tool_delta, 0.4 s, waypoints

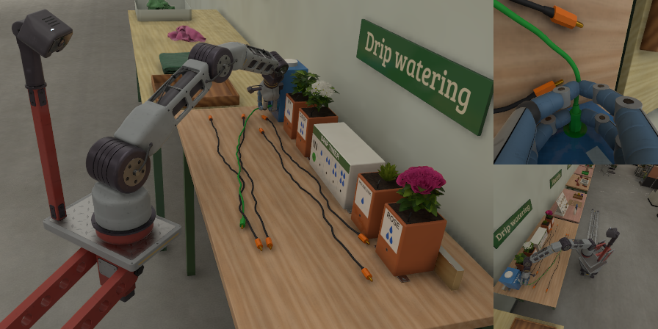R 103 729 1868, -8 85 52, -27 -52 81, 0, tips 18 -1 146, 18 9 148, -18 12 146, -18 -13 146. Base. Camera 777, 2 47 88, 100 -4 0

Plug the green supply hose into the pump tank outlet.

R500501499500500500521t500479501i500513500m500510501r500492501 B500500500
